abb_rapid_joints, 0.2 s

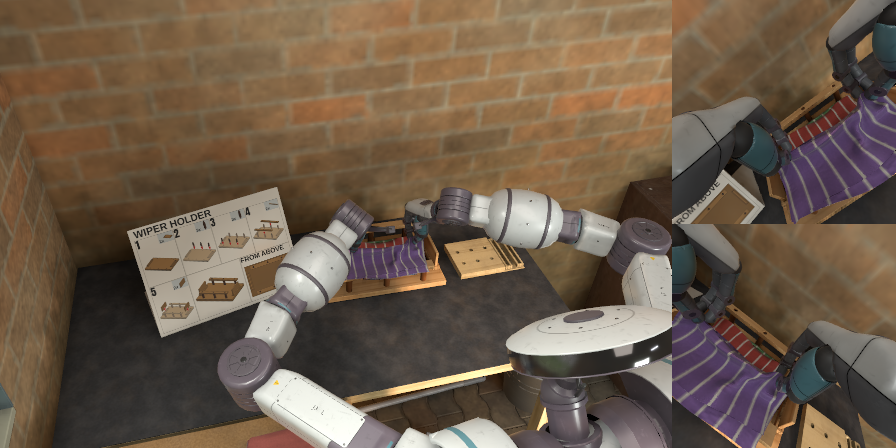R joints 125 38 -84 98 51 -73 63, 891 -96 134, 13 0 -99, 99 1 13, 0, tips 23 49 151, 30 70 153, 5 67 154. L joints 118 37 -74 92 56 -68 41, 914 87 137, 12 -2 -99, -96 27 -12, 0, tips 23 -54 151, 31 -70 154, 6 -67 153. Torso joints 295. Base. Camera -265 565 1261, 73 -26 -63, -35 -94 -1
T_ROB_R: MoveAbsJ [124.5,38.3,-84.0,97.7,51.4,-72.9,62.9], vmax, fine, tool0;
T_ROB_R: g_MoveTo 0.0;
T_ROB_R: Set_thumb [22.9,49.3,150.7];
T_ROB_R: Set_index [29.9,69.9,153.0];
T_ROB_R: Set_middle [5.5,66.8,154.2];
T_ROB_L: MoveAbsJ [117.8,36.8,-73.7,92.0,56.0,-67.6,40.6], vmax, fine, tool0;
T_ROB_L: g_MoveTo 0.0;
T_ROB_L: Set_thumb [23.0,-53.7,150.6];
T_ROB_L: Set_index [30.5,-69.8,153.8];
T_ROB_L: Set_middle [6.0,-66.7,152.7];
Set_torso [294.5];
Set_base [0.0,0.0,0.0];

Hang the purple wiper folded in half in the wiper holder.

T_ROB_R: MoveAbsJ [123.2,38.0,-84.6,96.3,48.4,-70.2,63.3], vmax, fine, tool0;
T_ROB_R: Set_thumb [22.9,60.4,146.7];
T_ROB_R: Set_index [29.7,62.4,150.1];
T_ROB_R: Set_middle [6.1,61.7,151.5];
T_ROB_L: MoveAbsJ [117.1,36.4,-75.0,90.6,53.8,-64.1,41.3], vmax, fine, tool0;
T_ROB_L: Set_thumb [23.6,-63.5,146.8];
T_ROB_L: Set_index [29.8,-59.8,150.0];
T_ROB_L: Set_middle [6.1,-64.9,151.9];
